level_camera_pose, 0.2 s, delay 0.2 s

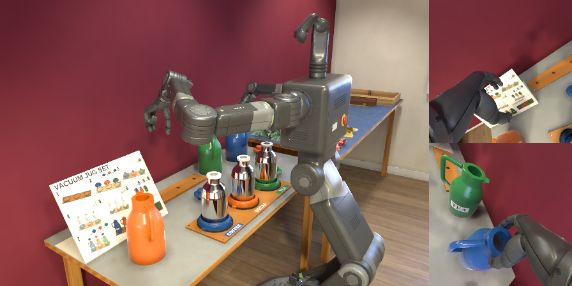R 113 593 2050, 0 100 0, -100 0 -4, 72, tips 15 1 124, 24 88 126, 6 89 126, -10 40 66, -21 39 60. L -222 409 1356, 0 100 1, 81 0 -58, 67, tips 15 -6 124, 24 -88 125, 6 -88 125, -10 -41 66, -22 -39 60. Base. Camera 811, -1 33 94, 100 2 0
R528648763500600500400500496072t500500500i500500500m500500500r500500500l500500500 L444602589500600501581500442067t500500500i500500500m500500500r500500500l500500500 B500500500

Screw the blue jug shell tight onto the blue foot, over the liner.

R528648763500600500400500496052t503549491i498476497m499476495r500500496l501500496 L445602589500600501581500442067r500500499
